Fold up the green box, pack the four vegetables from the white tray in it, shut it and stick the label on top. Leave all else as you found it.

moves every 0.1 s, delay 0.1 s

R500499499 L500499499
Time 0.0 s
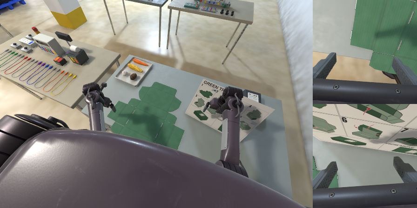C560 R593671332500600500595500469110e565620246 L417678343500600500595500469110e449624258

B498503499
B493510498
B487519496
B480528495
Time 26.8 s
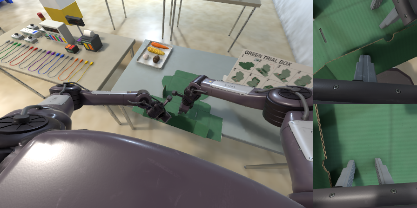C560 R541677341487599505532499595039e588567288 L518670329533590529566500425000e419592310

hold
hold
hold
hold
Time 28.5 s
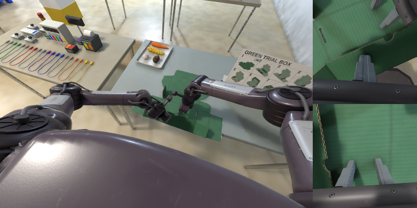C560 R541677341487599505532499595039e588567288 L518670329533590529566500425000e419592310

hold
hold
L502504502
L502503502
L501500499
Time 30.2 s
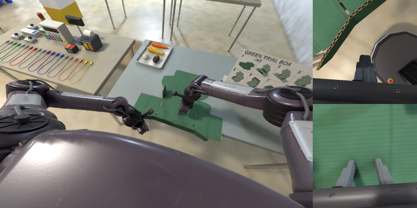C560 R541677340487599505532500595039e588567287 L485676311522597513545502411000e399579302

hold
hold
hold
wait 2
L502500499
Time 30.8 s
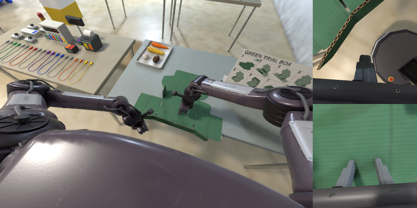C560 R541677340487599505532500595039e588567287 L485677311521597513545502411000e399579303

hold
hold
hold
L499499504
L497498510500501500500
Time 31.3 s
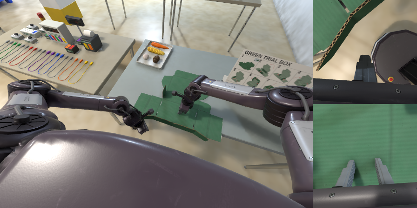C560 R541677340487599505532500595039e588567287 L485677311521597512545502411000e400579303

L495497518500502500500
L494496525500503501500
L496496530499503502500
L500496530497503502500
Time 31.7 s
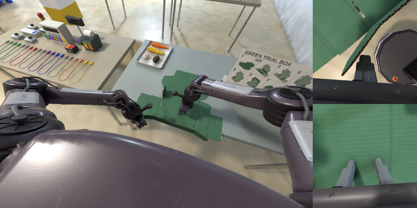C560 R541677340487599505532500595039e589567287 L483675320521597512542502409000e399577303

L506496529496504504500
L512497527496505506500
L519497524496505508500
L523498520496506508500e544506526
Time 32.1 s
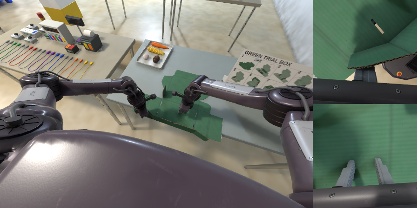C560 R541677340487599505532500595039e589567287 L486674333515599504536499407000e407579310

L527499514497507507500e544504523
L530499509499507507500e545504519
L531499502500507505500
L531499495500507503500
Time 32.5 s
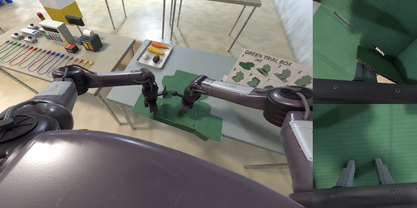C560 R541677340487599505532500595039e589567287 L498673339504600500526499403000e425581320

L529500486500507500500
L527500480499507497500
L521500474498507493500
L515501473497506491500
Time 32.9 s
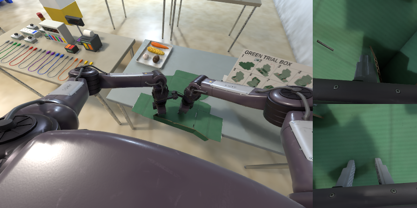C560 R541677340486599505532500595039e588567287 L510673332506600498515497401000e436583322

L508501476498504493500
L505500481498503495500
L503500487499502497500
R500507495499500500461 L501500493500501498500
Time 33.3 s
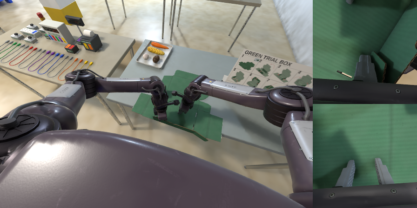C560 R541677340487599505532500595039e589567287 L513674324515599495509493401000e432585320

R500501496 L500500496
R501491496500501500500 L500501498
R505474496500504501500 L499500504500499502500
R511461494500509501500 L499499512501498504500
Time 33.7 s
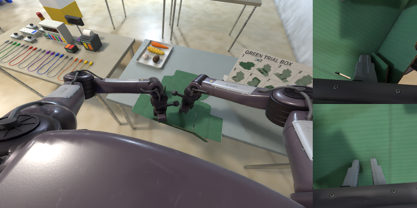C560 R541675339487599504533500594022e589566286 L513674321517598494508493401000e431586318

R521462483501516501500e533480484 L499498523502496506500
R531469472501522501500 L500498533503494509500
R538475465501526502500 L503498535503496509500
R538480461501528502500 L506498529502499507540
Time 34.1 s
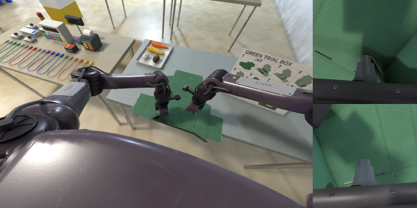C560 R552658330487599509558500582000e605557278 L513673334506600498515497401000e438584321

R527487454501524501500 L508499514502506503540e522493505
R514493448502519501500 L511499499502514500540
R504498443503515501500e524501458 L512499488501519499540
R499501440503512501500e517501461 L513499483500522498540
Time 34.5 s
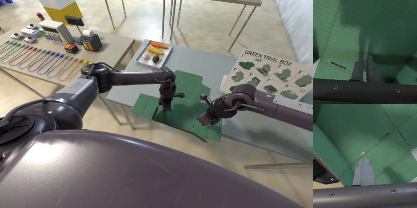C560 R562654313489598516580499559000e621556257 L516673339502600500505500400006e446582323

R497505443502511501500 L514500482500522497540
R497510449502510501500 L513502483500519498540
R498520465501507500500 L509504487500514499536
R498530480500503500500 L506507492500509499500
